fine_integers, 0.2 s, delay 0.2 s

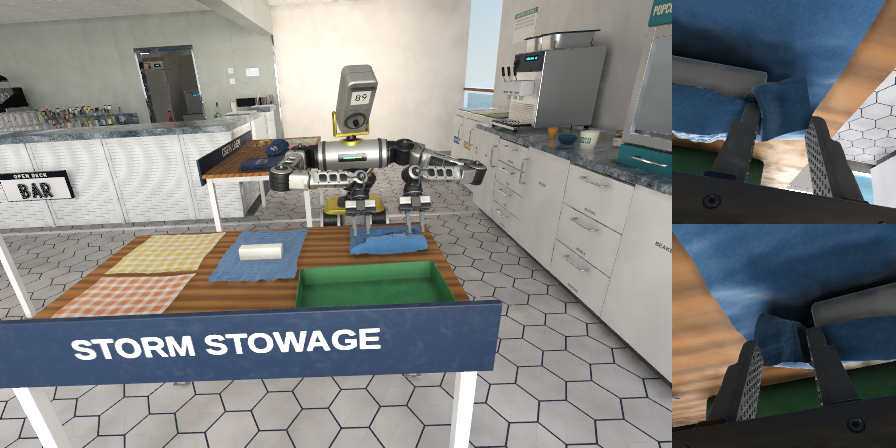R 400 20 856, 57 1 -82, -2 100 0, 35. L 399 216 861, 51 1 -86, -1 100 0, 35. Base. Camera 1585 -16 1377, -93 -4 -38, -2 100 -6
39988,2023,85572,-241,25324,36,3472,39925,21589,86122,-169,26067,41,3509,0,0,0

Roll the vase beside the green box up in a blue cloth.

38346,1079,89542,-310,25325,62,4985,38861,21726,88475,53,27940,-35,4281,-14,0,0
